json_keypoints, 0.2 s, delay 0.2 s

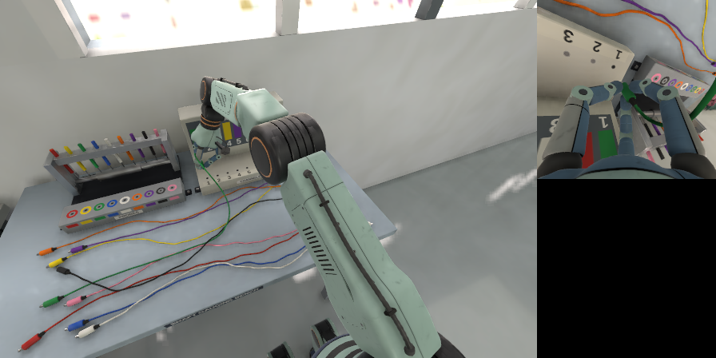R 646 154 120, 1 36 -93, 13 92 36, 12, tips 0 -15 145, 12 6 145, -12 6 145. Base. Camera 47 177 631, 62 -29 -73, -42 -91 0
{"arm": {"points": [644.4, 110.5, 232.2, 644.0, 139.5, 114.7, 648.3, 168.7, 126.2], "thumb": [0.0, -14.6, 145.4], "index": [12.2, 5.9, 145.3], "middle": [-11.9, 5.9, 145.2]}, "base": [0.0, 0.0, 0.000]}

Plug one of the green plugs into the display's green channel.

{"arm": {"points": [646.0, 93.8, 206.1, 647.6, 139.5, 94.7, 650.3, 157.1, 103.8], "thumb": [0.0, -0.6, 138.4], "index": [-7.3, -4.1, 133.2], "middle": [7.1, -4.1, 133.3]}, "base": [-0.2, 0.3, 0.000]}
